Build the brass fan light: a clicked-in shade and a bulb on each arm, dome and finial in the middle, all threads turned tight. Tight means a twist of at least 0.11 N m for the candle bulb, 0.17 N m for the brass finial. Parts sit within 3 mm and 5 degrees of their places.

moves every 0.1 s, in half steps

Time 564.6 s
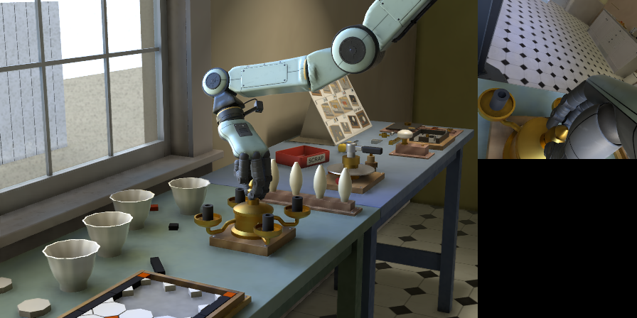C514 R506611645500600500539500408016t519539648i531574650m507573649r486549574e565531636

R503500499499590502500t506537483i496478491m500484492r500501497
R503500499500592500500t506533486i496480492m500486493r500501497
R503498499500592500500t505530487i495482493m500487494r500501497
R504498498501592503500t504528489i495483494m499488495r500501497
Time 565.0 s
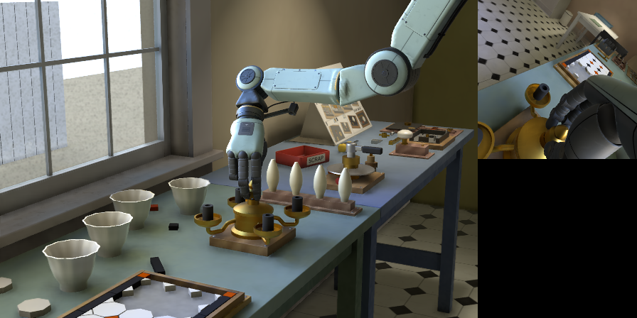C514 R507611645501600500471500404015t519539647i532574650m508573648r486550570e583543633

R504498498501592503500t504526490i496483494m500489495r500501497
R502498497501588503500t503526491i497483494m500490496r500501498
R502500497502582501500t503525491i497483494m500491496r500501499
R502500497502578501500t503524491i496484494
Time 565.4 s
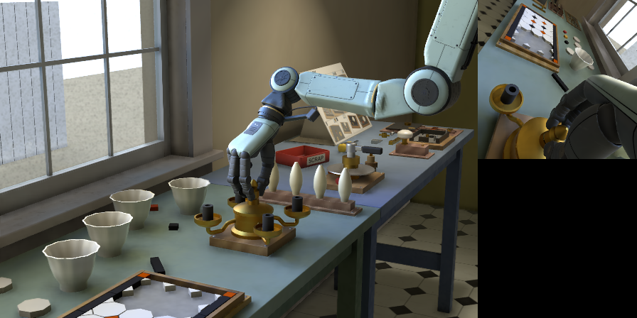C514 R507611645501600500418501443015t520539648i532574650m507572649r486551568e602551622

R502498497501572503500
R502498497502566501500t503525491
R499498497502560501500t503527490i497483494m500490495
R499498497502558501500t503528489i497482493m500489495
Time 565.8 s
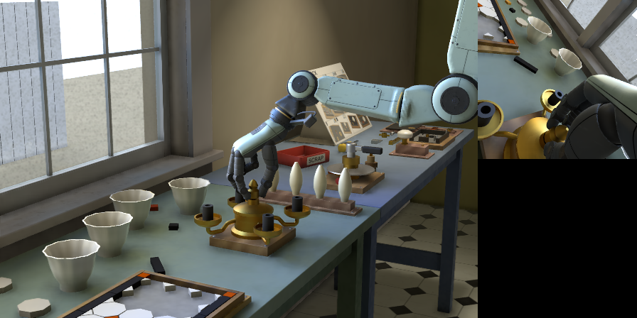C514 R507611645500600500400500490015t520539648i531574650m507572649r486552567e613553615

R499498497502556501500
R499498497502552501500
R499498497502550501500
R499498497502550501500
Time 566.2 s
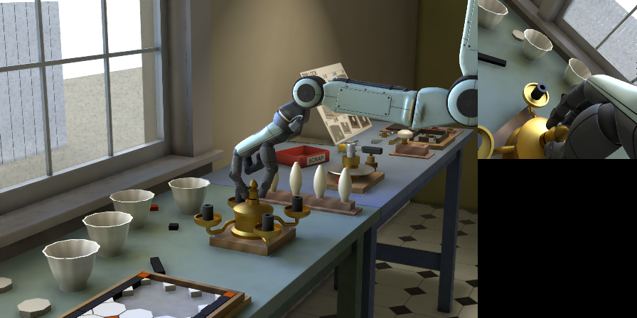C514 R507611645500600499405500530015t519539648i532574650m507572649r486552567e618554611

R499498497502552501500
R499498497503552499500
R498498499501552498500
R498498499500556500500
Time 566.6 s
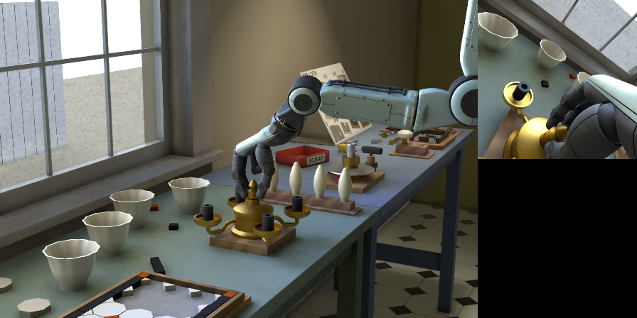C514 R507611644500600500424500565015t519539648i532574650m507572649r486552567e617554611

R498498499502560501500
R498498499501562498500
R498498499501566498500i496482493
R498498499501574498500
